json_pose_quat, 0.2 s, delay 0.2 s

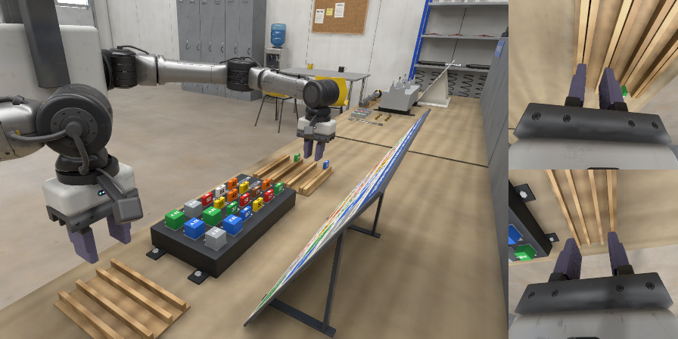R 564 -197 134, 0 0 -100, 0 -100 0, 40. L 620 418 87, 0 0 -100, -100 0 0, 22. Base. Camera 928 -386 409, -49 77 -41, 84 55 3
{"right": {"position": [0.564, -0.197, 0.134], "rotation": [0.002, -1.000, 0.000, 0.001], "gripper": 0.040}, "left": {"position": [0.620, 0.418, 0.087], "rotation": [0.001, 0.708, -0.706, -0.001], "gripper": 0.022}, "base": [0.000, 0.000, 0.000]}

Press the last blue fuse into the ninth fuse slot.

{"right": {"position": [0.565, -0.198, 0.134]}, "left": {"position": [0.635, 0.490, 0.076], "rotation": [-0.001, 0.709, -0.705, -0.001]}}
